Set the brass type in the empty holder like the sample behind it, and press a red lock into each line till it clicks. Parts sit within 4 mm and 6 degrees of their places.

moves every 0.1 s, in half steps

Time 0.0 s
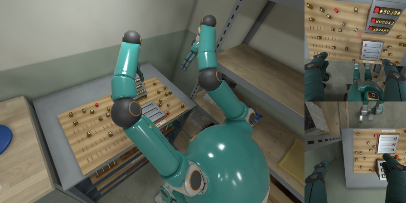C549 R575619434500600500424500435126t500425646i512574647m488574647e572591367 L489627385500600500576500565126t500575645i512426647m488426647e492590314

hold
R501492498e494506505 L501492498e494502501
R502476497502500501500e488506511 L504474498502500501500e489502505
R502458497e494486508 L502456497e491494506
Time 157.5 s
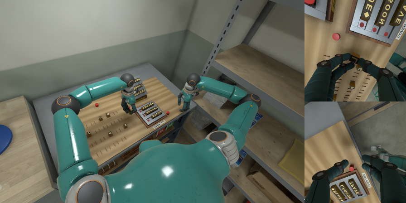C549 R570677397500600500531500405031t500475645i512524646m488523646e638619365 L491680382507599491580489441011t500515645i512482647m488492644e435617334

L615498495496490497500
L609502494496490497500
L599506494496490497500
L570508496496492497500
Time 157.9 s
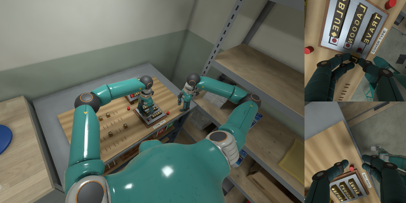C549 R570677397500600500531500405031t500475645i512524646m488523646e638619365 L515680381509599489584486447011t500515645i512482647m488492644e452618340

L541512498496494497500
L516524499
L504534499
L500524500
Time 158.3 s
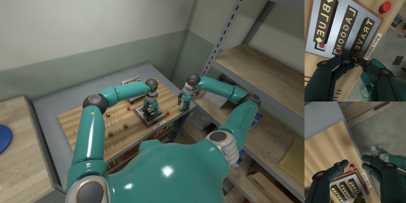C549 R570677397500600500531500405031t500475645i512524646m488523646e638619365 L521685380510599487585484450011t500515645i512482647m488492644e457621341

L500508502
hold
L498500500
Lt500495499i500511496
L500504500
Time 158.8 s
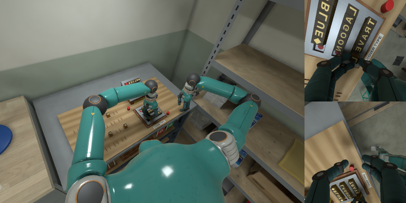C549 R570677397500600500531500405031t500475645i512524646m488523646e638619365 L521686380511599487585484450011t500515645i512482647m488492644e457622341

L502510502
L499512504t500493498
L497510504502500502500
L502508502507500506500e505490503
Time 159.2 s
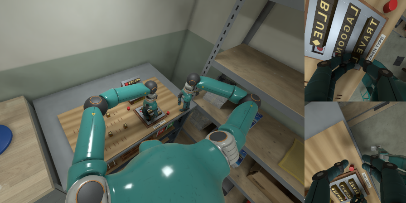C549 R570677397500600500531500405031t500475645i512524646m488523646e638619365 L521688381510599488585485450011t500516646i512483646m488492644e457623341

L508508502511500508500
L510508502512500511500
L510508500514500511500t500494498i500507498
L506506499511500508500t500498499i500502499
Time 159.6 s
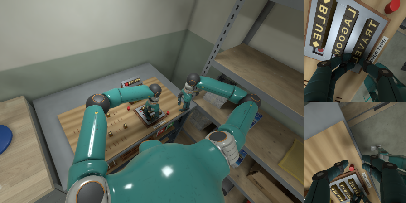C549 R570677397500600500531500405031t500475645i512524646m488523646e638619365 L522690381502600497586496449011t500516646i512483646m488492644e460620342

L502502498507500506500t500501500i500499500m500499500
Lt500502500i500498500m500498500
R496502499500498500500 L500500500t500504500i500497500m500496500
R480508500500488500500 L498492500t500505500i500496500m500495500
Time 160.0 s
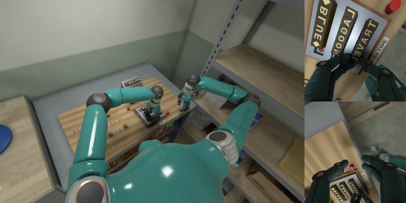C549 R569677397500600500531500405031t500475645i512524646m488523646e638619366 L523690381500600500586500449015t500517646i512481646m488490644e460619342

R462514498500478500500 L498480500t500505500m500493501
R451518498500468500500 L498466500t500507500i500494500m500489502
R449520498500460500500 L494460501t500505500i500498500
R449524498500456500500 L470472508t500503500m500493501
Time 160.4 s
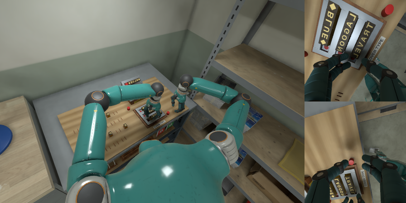C549 R560680396500600500552500415031t500475645i512524646m488523646e631625372 L522684381500600500586500449029t500525646i512476647m488480646e459615342

R454528497500458500500 L438488514500498500500m500496501
R465528499500466500500 L412496519500486500500
R482522500500476500500 L400498522500470500500
R494512499500488500500 L395500524498456500500m500499500
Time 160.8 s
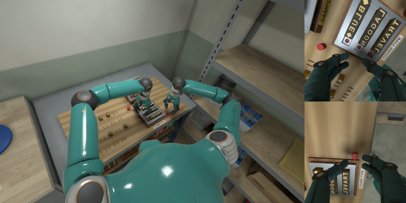C549 R552686396500600499573500432031t500475645i512524646m488523646e625631375 L504682385500600500591500459032t500525646i512476647m488477647e447614338

L395500524498446500500
L395502524500444500500
R500500500 L395500524500444500500
L393500523500442502500
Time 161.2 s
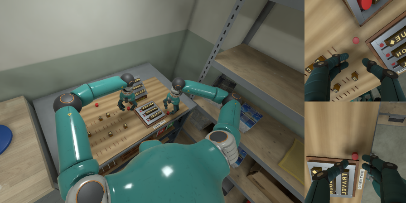C549 R552686396500600500574500432031t500475645i512524646m488523646e625631375 L481682390501600500600499500032t500525646i512476647m488476647e434614333

L394500521500442502500
L396500522500444500500
L395500524500444500500
L395502524500442500500
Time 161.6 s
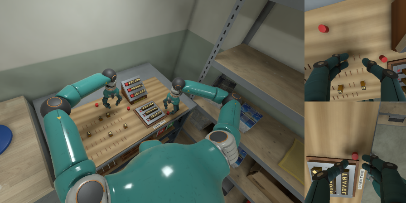C549 R552686396500600500574500432031t500475645i512524646m488523646e625631375 L457682395501600500590500543032t500525646i512476647m488476647e426615328

L397502524500442502500
L401508523500444502500
L412516519502446502500
L443520511502456500500
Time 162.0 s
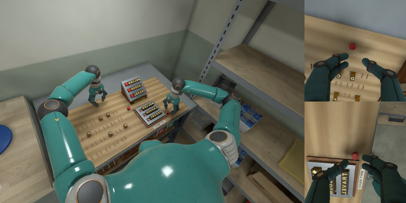C549 R552686396500600500574500432031t500475645i512524646m488523646e625631375 L436684400500600500563500577032t500525646i512476647m488476647e424617327

L474518507500468500500
L491510502500484502500
hold
L500500500502500500500
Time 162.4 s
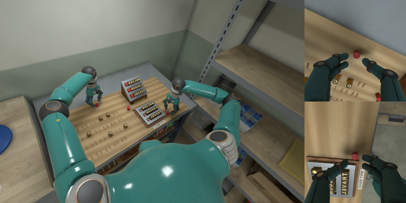C549 R552686396500600500574500432031t500475645i512524646m488523646e625631375 L432686400500600500551500586032t500525646i512476647m488476647e424619327

hold
hold
L516488499
L535476499498504500500
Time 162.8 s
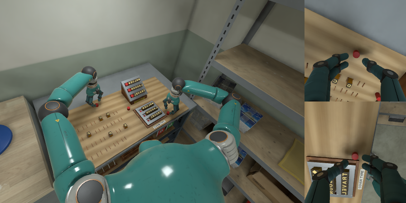C549 R552687396500600500574500432031t500475645i512524646m488523646e624631375 L434686400500600500551500586032t500525646i512476647m488476647e424618327

L557476499500520500500
L576488499500540500500e518484512
L584494499500560500500
L586498499500574500500
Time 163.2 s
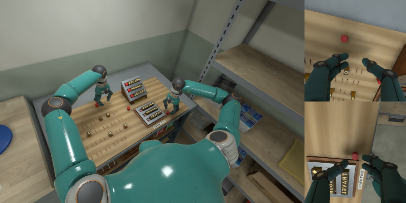C549 R552686396500600500574500432031t500475645i512524646m488523646e624631375 L449682400500600500573500568032t500525646i512476647m488476647e428615329

L584500499500580500500
L582500498500580500500
L582500498500580500500
L584502499500580500500
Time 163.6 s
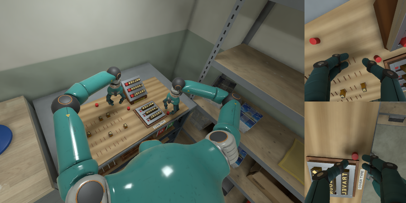C549 R552686396500600500574500432031t500475645i512524646m488523646e624631375 L467682400500600500599500513032t500525646i512476647m488476647e435615333

L582508498500580500500
L576514497500576500500
L553518499500562500500
L527518499500546500500
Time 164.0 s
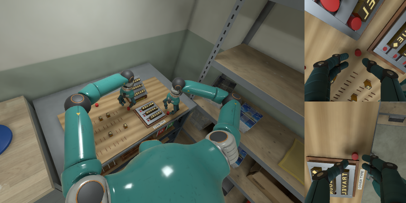C549 R552686396500600500574500432031t500475645i512524646m488523646e624631375 L483685399500600500591500459032t500525646i512476647m488476647e443618337

L508512500500524500500
hold
hold
L498518498t500495500i500504500m500504500
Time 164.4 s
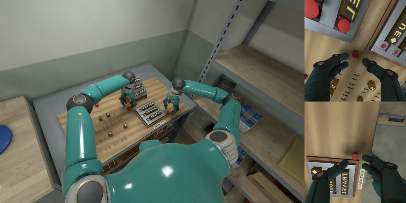C549 R552686396500600500574500432031t500475645i512524646m488523646e624631375 L484686399499600500586501449032t500525646i512476647m488476647e444619338

L498534498t500491500i500508500m500508500
L500536498t500495498i500503499m500503499
L500526500t500497500i500502500m500503500
R500500500 L500514500t500495500i500505500m500505500
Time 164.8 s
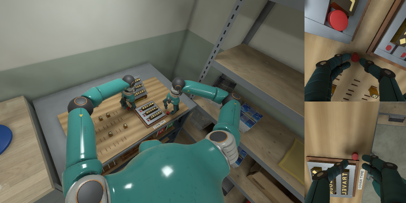C549 R552686396500600500574500432031t500475645i512524646m488523646e624631375 L484693399500600500586500449021t500519645i512481646m488481646e444622338

Lt500497501i500504501m500504501
Lt500496500i500504500m500505500
Lt500498499i500501499m500501499
Lt500495497i500503498m500502498
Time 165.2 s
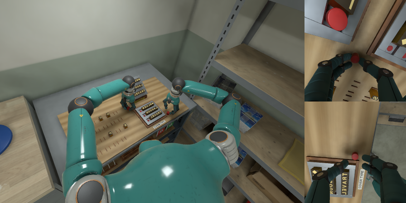C549 R552687396500600500574500432031t500475645i512524646m488523646e624631375 L484694399500600500586500449015t500516646i512483647m488486647e444623338

Lt500492497i500506498m500504498
R498500500 Li500507498
L500498500i500508497
L500488500i500510497m500503499
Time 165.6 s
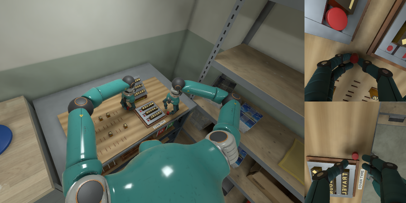C549 R552687396500600500574500432031t500475645i512524646m488523646e624631375 L484694399500600500586500449011t500513645i512482647m488489645e444623338

L500476500
L504460499t500494498
L513450498498500498500m500501500
L534450495495500495500
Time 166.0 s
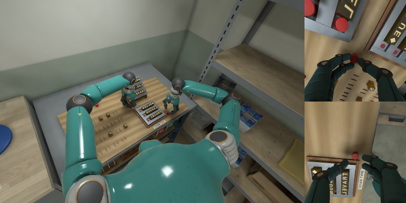C549 R552687396500600500574500432031t500475645i512524646m488523646e624631375 L485685399500600500586500449010t500514645i512483647m488491644e444618338

L553460488491500494500
R500500500 L566478487487500491500
L570496486486500489500
L555508489487500491500
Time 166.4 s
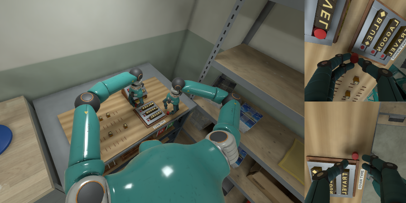C549 R552687396500600500574500432031t500475645i512524646m488523646e624631375 L499680396507599491586490450010t500513645i512483647m488491644e452617340

L536514493491500494500
L517530495497500495500
L504542499
L498530500
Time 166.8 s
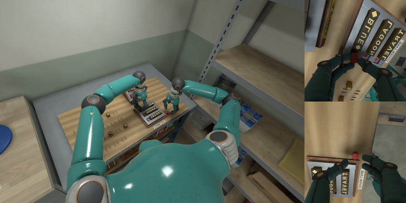C549 R552686396500600500574500432031t500475645i512524646m488523646e624631376 L504686395510599487585485450010t500513645i512483647m488491644e456622341

hold
L500500500
hold
hold
L505500503
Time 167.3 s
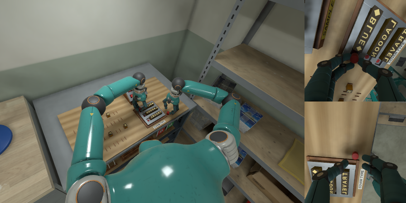C549 R552686396500600500574500432031t500475645i512524646m488523646e624631375 L504687395510599488585485450010t500513645i512483647m488491644e455622341

L509500506
L507504504
L502508502
L497510504
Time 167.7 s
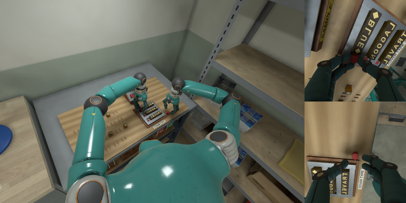C549 R552686396500600500574500432031t500475645i512524646m488523646e624631376 L505688395510599488585485450010t500513645i512483647m488491644e457623341

L497508504i500511496
L500506500507500506500
L503506496514500511500
L505504495514500511500
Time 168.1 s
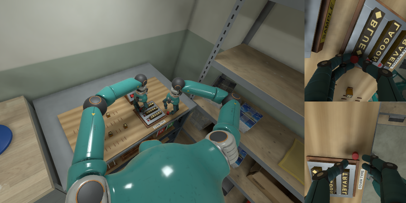C549 R552686396500600500574500432031t500475645i512524646m488523646e624631375 L505690396506600493586491450010t500514645i512483647m488491644e456623341

L503504495511500508500t500496499i500508498
L503502496509500506500t500498499i500503499
L500502498505500505500t500501500i500499500m500499500
L500502498t500502500i500498500m500498500
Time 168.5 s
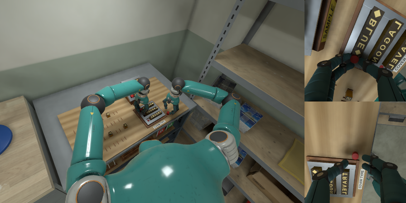C549 R552687396500600500574500432031t500475645i512524646m488523646e624631375 L505690395501600500586499449011t500515645i512483647m488491644e455621341

L500500500t500503500i500496500m500496500
L500490500t500504499i500495500m500495500
L500478500t500505500m500494501
L500466500t500507500i500495500m500490502
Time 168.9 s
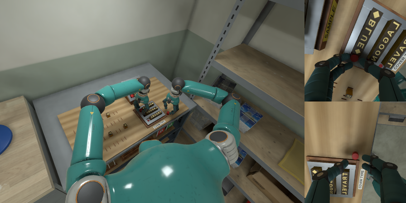C549 R552687396500600500574500432031t500475645i512524646m488523646e624631376 L505688395500600500586500449019t500519645i512478647m488486644e455620341

L494462501i500498500m500491502
L469472504t500504500m500492501
L436486505500498500500
L407494507500480500500
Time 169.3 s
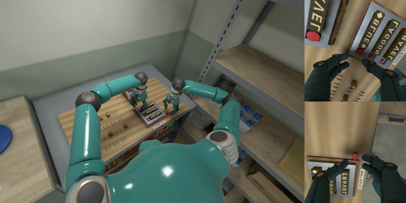C549 R552687396500600500574500432031t500475645i512524646m488523646e624631375 L498682396500600500587500450031t500524645i512476647m488477646e450616340

L388498508500458500500
L382500509500440500500e434490472
L382500509500426500500
L382500511500420500500
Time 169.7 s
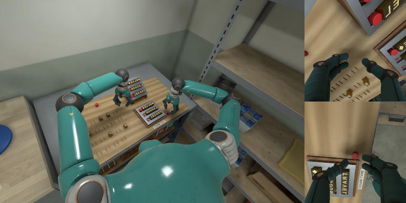C549 R552686396500600500574500432031t500475645i512524646m488523646e624631376 L473682397501600500600500491031t500524645i512476647m488476646e435615334

L382502511500420500500
L382502509500420502500
L384502509498420502500
L394508509500420500500
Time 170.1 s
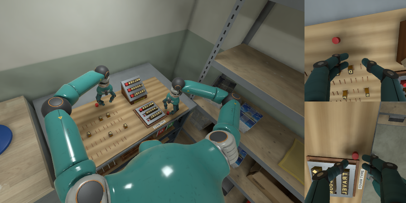C549 R552686396500600500574500432031t500475645i512524646m488523646e624631375 L447682400500600500586500551031t500524645i512476647m488476646e427615329

L409514506500424500500
L440518504500438502500
L473518503500456502500
L493512503502478500500
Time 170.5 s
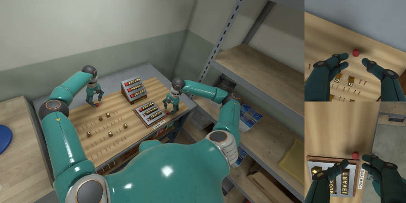C549 R552686396500600500574500432031t500475645i512524646m488523646e624631376 L433686401500600499553500585031t500524645i512476647m488476646e425618327

L500504500
L500500498500500500500
hold
L500504500t500497500i500504500m500503500
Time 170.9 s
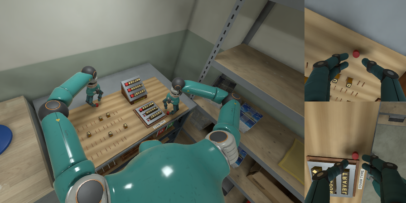C549 R552686396500600500574500432031t500475645i512524646m488523646e624631376 L433686400500600500551500586031t500524645i512476647m488476646e424618327

L502518502t500490500i500511500m500511500
L502532502t500498500i500502500m500501500
L502534500t500499500i500502500m500501500
L500526500t500496500i500505500m500504500
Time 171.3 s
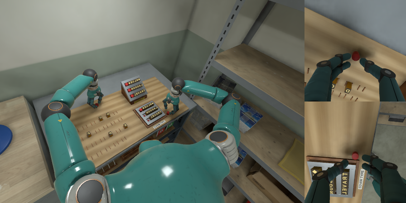C549 R552687396500600500574500432031t500475645i512524646m488523646e624631376 L433692401500600500551500586022t500520645i512481647m488480646e425621328

L500514500t500496500i500505500m500504500
L500506500t500496500i500505500
Lt500499500i500501499m500499500
Lt500497499i500504499m500501500
Lt500494498i500506498m500504499
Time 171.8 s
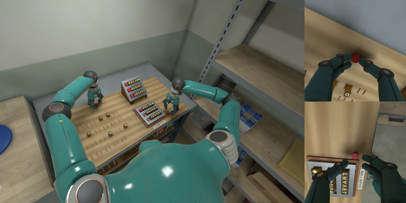C549 R552686396500600500574500432031t500475645i512524646m488523646e624631376 L433693401500600500551500586016t500517645i512484647m488484646e425622328

Lt500492497i500508497m500506498
hold
L500498500t500493497i500509497m500504499
L500488500
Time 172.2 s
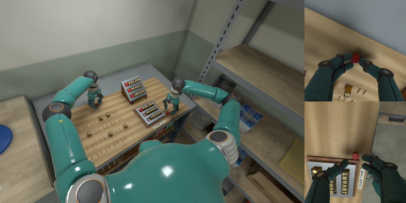C549 R552687396500600500574500432031t500475645i512524646m488523646e624631376 L433693401500600500551500586011t500515645i512484647m488489645e425622328

L500476500m500501500
L506460499
L521450496500502500500
L555450491498516500500
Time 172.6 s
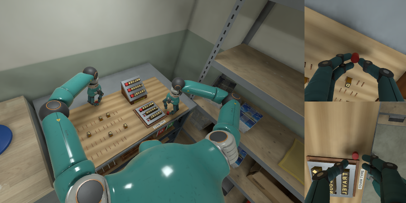C549 R552686396500600500574500432031t500475645i512524646m488523646e624631376 L435685400500600500552500586011t500515644i512484647m488490645e425618327

L587458485496534497500
L606474483497552495500
L610492480495562495500
L613500478495566495500
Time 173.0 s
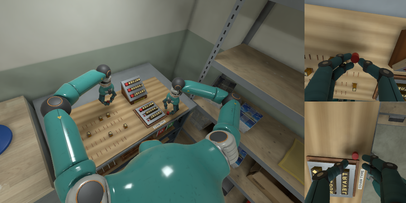C549 R552686396500600500574500432031t500475645i512524646m488523646e624631376 L457680396502600497579500562011t500515644i512484647m488490645e428614329

L613500478497566493500e536496522
L613500478498566491500
L612500480498566489500
L612502480498566489500
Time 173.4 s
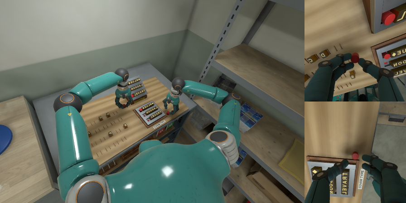C549 R552687396500600500574500432031t500475645i512524646m488523646e624631375 L482680392506600493599496515011t500515644i512484647m488490645e437614334

L612500480498566489500
L608502479500566490500
L598506481500564490500
L570508488500552490500
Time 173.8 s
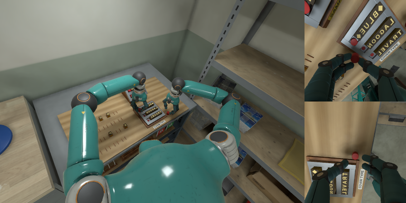C549 R552686396500600500574500432031t500475645i512524646m488523646e624631375 L505680387508599489593488465011t500515644i512484647m488490645e450617339

L540512492500536492500
L517528495501518496500
L504540499
L500528500
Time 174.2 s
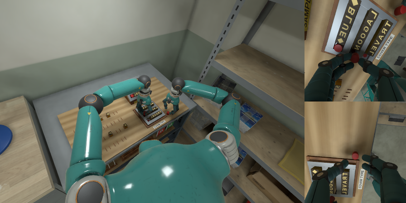C549 R552686396500600500574500432031t500475645i512524646m488523646e624631375 L511686386510599487585485450011t500515644i512484647m488490645e453621340

hold
hold
hold
L502504502
L503508505
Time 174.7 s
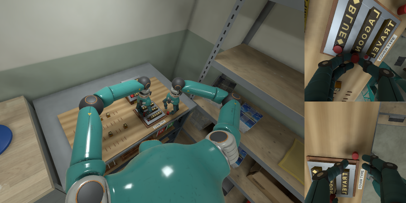C549 R552686396500600500574500432031t500475645i512524646m488523646e624631375 L511687386510599487586485450011t500515644i512484647m488490645e454622341

L501508504
L500508502
L498508502
L497508504
